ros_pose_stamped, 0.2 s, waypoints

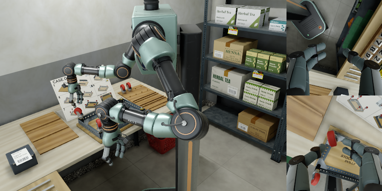R 543 -260 170, 0 0 -100, -31 -95 0, 37, tips 0 -28 145, 12 26 146, -12 27 146. L 236 314 216, 0 0 -100, 53 85 0, 39, tips 0 29 145, 12 -27 146, -12 -27 146. Base. Camera 79 1081 895, 3 -89 -46, -100 0 -6
right_pose: {position: {x: 0.5435, y: -0.2604, z: 0.1699}, orientation: {x: 0.988, y: -0.157, z: -0.001, w: 0.001}}
right_gripper: {position: 0.0375}
right_thumb: {thumb_x: 0.0000, thumb_y: -0.0280, thumb_z: 0.1450}
right_index: {index_x: 0.0115, index_y: 0.0265, index_z: 0.1464}
right_middle: {middle_x: -0.0115, middle_y: 0.0266, middle_z: 0.1464}
left_pose: {position: {x: 0.2358, y: 0.3138, z: 0.2157}, orientation: {x: -0.274, y: -0.962, z: 0.002, w: 0.001}}
left_gripper: {position: 0.0386}
left_thumb: {thumb_x: 0.0000, thumb_y: 0.0286, thumb_z: 0.1451}
left_index: {index_x: 0.0115, index_y: -0.0274, index_z: 0.1465}
left_middle: {middle_x: -0.0115, middle_y: -0.0268, middle_z: 0.1465}
base: {forward: 0.0000, left: 0.0000, turn_left: 0.000}

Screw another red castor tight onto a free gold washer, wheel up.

right_pose: {position: {x: 0.5206, y: -0.2978, z: 0.1832}, orientation: {x: 0.980, y: -0.200, z: -0.001, w: 0.002}}
right_gripper: {position: 0.0381}
right_thumb: {thumb_x: 0.0000, thumb_y: -0.0285, thumb_z: 0.1449}
right_index: {index_x: 0.0115, index_y: 0.0261, index_z: 0.1465}
right_middle: {middle_x: -0.0115, middle_y: 0.0273, middle_z: 0.1463}
left_pose: {position: {x: 0.2355, y: 0.3139, z: 0.2157}, orientation: {x: -0.274, y: -0.962, z: 0.002, w: 0.001}}
left_gripper: {position: 0.0388}
left_thumb: {thumb_x: 0.0000, thumb_y: 0.0287, thumb_z: 0.1450}
left_index: {index_x: 0.0115, index_y: -0.0277, index_z: 0.1464}
left_middle: {middle_x: -0.0115, middle_y: -0.0269, middle_z: 0.1464}
base: {forward: 0.0000, left: -0.0001, turn_left: 0.000}
